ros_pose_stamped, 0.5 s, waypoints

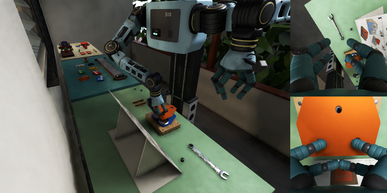R 216 74 81, -11 5 -99, 21 98 2, 39, tips 19 -27 111, 19 28 112, -19 6 101, -19 -6 101. L 261 430 382, 0 0 -100, 79 -61 0, 30, tips 19 23 131, 19 -23 131, -19 -23 131, -19 23 131. Base. Camera 734 579 620, -56 -66 -50, -76 65 -2
right_pose: {position: {x: 0.2157, y: 0.0738, z: 0.0814}, orientation: {x: -0.107, y: -0.993, z: -0.017, w: 0.057}}
right_gripper: {position: 0.0393}
right_thumb: {thumb_x: 0.0186, thumb_y: -0.0271, thumb_z: 0.1113}
right_index: {index_x: 0.0186, index_y: 0.0284, index_z: 0.1125}
right_middle: {middle_x: -0.0186, middle_y: 0.0062, middle_z: 0.1009}
right_ring: {ring_x: -0.0186, ring_y: -0.0064, ring_z: 0.1009}
left_pose: {position: {x: 0.2608, y: 0.4297, z: 0.3822}, orientation: {x: -0.897, y: -0.443, z: -0.001, w: 0.001}}
left_gripper: {position: 0.0302}
left_thumb: {thumb_x: 0.0185, thumb_y: 0.0232, thumb_z: 0.1308}
left_index: {index_x: 0.0186, index_y: -0.0232, index_z: 0.1309}
left_middle: {middle_x: -0.0186, middle_y: -0.0230, middle_z: 0.1309}
left_ring: {ring_x: -0.0186, ring_y: 0.0230, ring_z: 0.1307}
base: {forward: 0.0000, left: 0.0000, turn_left: 0.000}

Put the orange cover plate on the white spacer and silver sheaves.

right_pose: {position: {x: 0.2161, y: 0.0739, z: 0.0671}, orientation: {x: -0.107, y: -0.992, z: -0.018, w: 0.060}}
right_gripper: {position: 0.0245}
right_thumb: {thumb_x: 0.0186, thumb_y: -0.0090, thumb_z: 0.1002}
right_index: {index_x: 0.0186, index_y: -0.0006, index_z: 0.0855}
right_middle: {middle_x: -0.0186, middle_y: 0.0051, middle_z: 0.0996}
right_ring: {ring_x: -0.0186, ring_y: -0.0053, ring_z: 0.0996}
left_pose: {position: {x: 0.2608, y: 0.4298, z: 0.3822}, orientation: {x: -0.897, y: -0.443, z: -0.001, w: 0.001}}
left_gripper: {position: 0.0299}
left_index: {index_x: 0.0186, index_y: -0.0225, index_z: 0.1309}
left_ring: {ring_x: -0.0186, ring_y: 0.0223, ring_z: 0.1308}
base: {forward: 0.0001, left: -0.0001, turn_left: 0.000}
